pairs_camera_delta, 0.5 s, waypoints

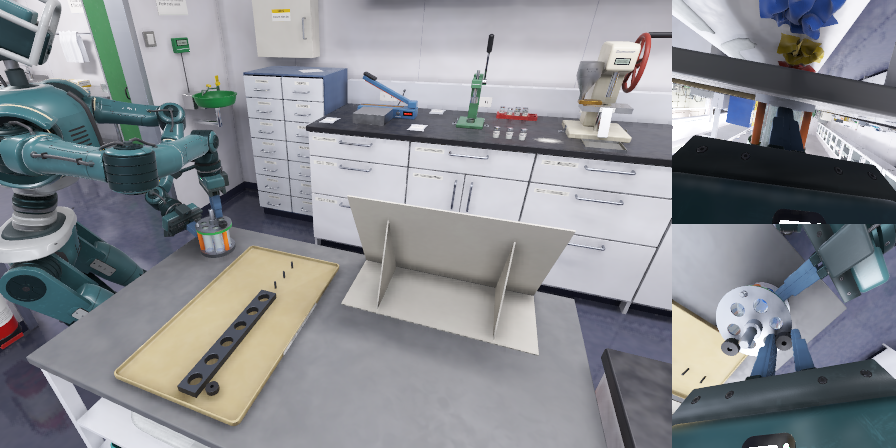R -349 -37 1081, 1 87 49, -53 -41 75, 21. L -393 39 1104, 78 57 -25, 54 -43 73, 0. Base. Camera 592, -2 -87 -49

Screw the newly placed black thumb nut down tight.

R: position x=+3 y=+0 z=+2 rotation rx=+0.7 ry=+52.3 rz=+29.3 grip=-10 | L: position x=-1 y=+10 z=+7 rotation rx=+0.8 ry=-0.9 rz=+1.7 grip=+1 | base forward=+0 left=+0 turn_left=+0.0
